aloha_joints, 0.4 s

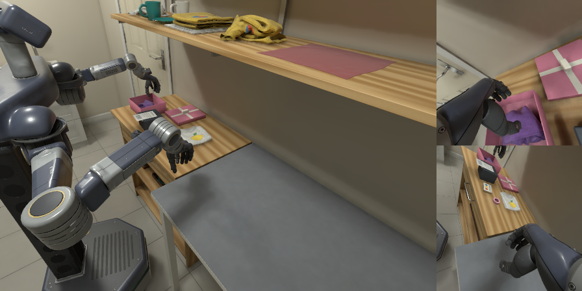R joints 71 93 -80 104 113 -65 -30, 439 -210 949, 0 0 -100, 48 87 0, 35, tips 15 21 125, 21 72 125, 4 72 125, -13 72 122, -28 74 109. L joints 91 83 -76 92 62 -74 37, 448 547 927, 0 -1 -100, -80 -60 0, 60, tips 15 -9 124, 21 -85 125, 4 -84 125, -12 -85 122, -26 -84 111. Torso joints 480. Base. Camera 335 -876 1495, 30 77 -57, 94 -34 4
[1.587, 1.449, -1.325, 1.603, 1.078, -1.291, 0.641, 0.63, 0.015, -0.009, 0.124, 0.021, -0.085, 0.125, 0.004, -0.084, 0.125, -0.012, -0.085, 0.122, -0.026, -0.084, 0.111, 1.240, 1.625, -1.404, 1.820, 1.970, -1.140, -0.519, 0.37, 0.015, 0.021, 0.125, 0.021, 0.072, 0.125, 0.004, 0.072, 0.125, -0.013, 0.072, 0.122, -0.028, 0.074, 0.109, 0.480, 0.000, 0.000, 0.000]

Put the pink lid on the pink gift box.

[1.382, 1.485, -1.357, 1.570, 0.908, -1.472, 1.074, 0.63, 0.015, -0.009, 0.124, 0.021, -0.085, 0.125, 0.004, -0.084, 0.125, -0.012, -0.085, 0.121, -0.028, -0.087, 0.110, 1.240, 1.625, -1.404, 1.821, 1.970, -1.140, -0.519, 0.37, 0.015, 0.021, 0.125, 0.021, 0.072, 0.125, 0.004, 0.073, 0.125, -0.013, 0.073, 0.122, -0.028, 0.074, 0.109, 0.480, 0.000, 0.000, 0.000]
